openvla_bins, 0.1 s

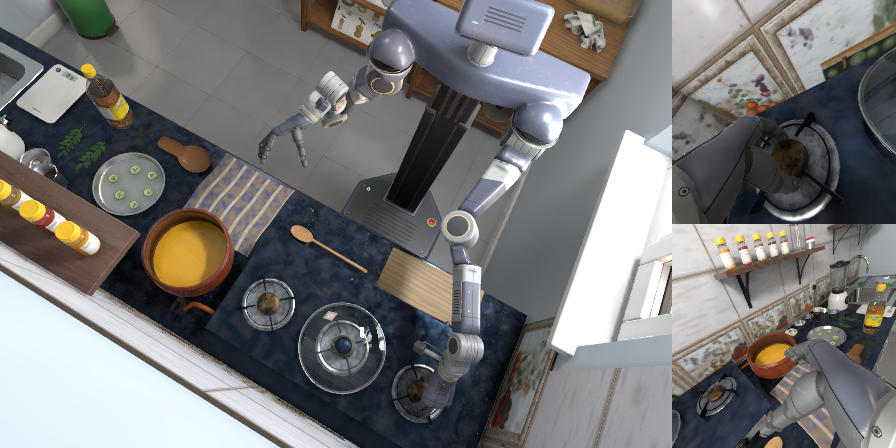R -145 -174 1180, -11 94 33, -99 -8 -11, 96, tips 15 -12 123, 21 106 124, 4 106 125, -13 107 122, -28 104 102. L 240 471 1197, -16 34 93, 28 -88 37, 61, tips 15 -11 127, 23 -86 127, 6 -86 125, -9 -40 63, -21 -39 57. Base. Camera 1386, 7 -35 -93

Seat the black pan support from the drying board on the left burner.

127 130 129 130 129 129 255 128 128 128 128 128 128 128 128 128 128 128 128 128 128 128 128 127 125 128 128 128 242 128 130 127 128 127 128 128 126 128 128 128 128 128 128 128 128 128 128
